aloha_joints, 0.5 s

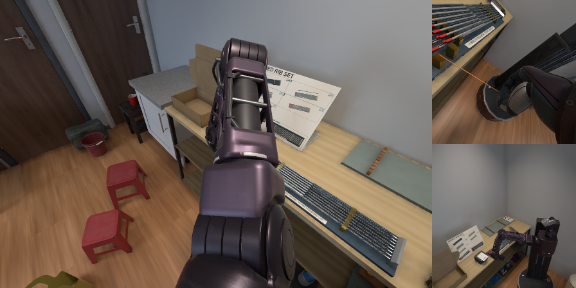R joints -28 116 -47 100 -37 54 2, 130 -471 786, 0 0 -100, -79 61 0, 0, tips 15 35 90, 17 43 92, 5 37 55, -8 35 49, -18 35 44. Torso joints 602. Base. Head -72 42. Camera 76 -83 1330, 23 -70 -67, -95 -31 0
[-0.482, 2.026, -0.829, 1.747, -0.653, 0.946, 0.028, 0.00, 0.015, 0.035, 0.090, 0.017, 0.043, 0.092, 0.005, 0.037, 0.055, -0.008, 0.035, 0.049, -0.018, 0.035, 0.044, 0.602, 0.000, 0.000, 0.000, -1.256, 0.735]

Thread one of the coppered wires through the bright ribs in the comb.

[-0.495, 1.991, -0.811, 1.724, -0.666, 0.942, 0.025, 0.00, 0.015, 0.039, 0.088, 0.017, 0.041, 0.090, 0.005, 0.037, 0.056, -0.008, 0.035, 0.050, -0.018, 0.034, 0.045, 0.602, 0.000, 0.000, 0.000, -1.254, 0.735]
